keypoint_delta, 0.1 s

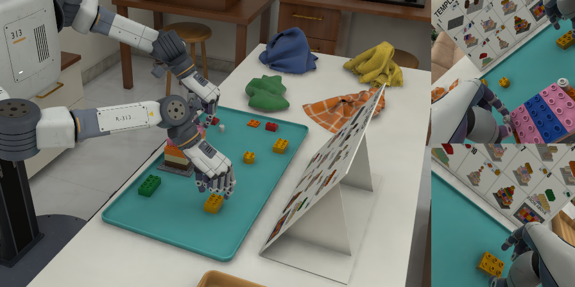R 10 748 980, 0 100 0, 92 0 -40, 30, tips 15 16 124, 15 78 125, 6 43 74, -10 40 66, -21 39 59. L -23 707 1232, 0 100 0, -92 0 39, 5, tips 15 -31 124, 16 -57 125, 6 -45 62, -10 -43 56, -22 -42 51. Camera 800, 1 53 85, 100 -2 0

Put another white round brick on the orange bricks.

Rt500500500m500501500r500500500l499500500 L502501500504500497496500501t503486496i501512496m500500500r500500500l500500500
